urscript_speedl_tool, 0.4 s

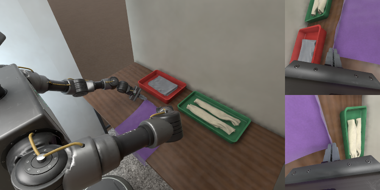R 156 848 625, 47 77 43, 57 -64 52, 2. L -57 848 856, 75 66 2, -56 64 -52, 2. Base. Camera 1755, -6 68 73, 100 9 0

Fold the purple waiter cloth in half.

speedl(in_tool([0.003, 0.074, 0.000, -0.11, 0.01, 0.00]), a=5) # right
rq_move(255) # right
speedl(in_tool([0.000, -0.073, 0.000, 0.08, 0.01, 0.05]), a=5) # left
rq_move(255) # left
set_base([0.000, 0.000, 0.000])
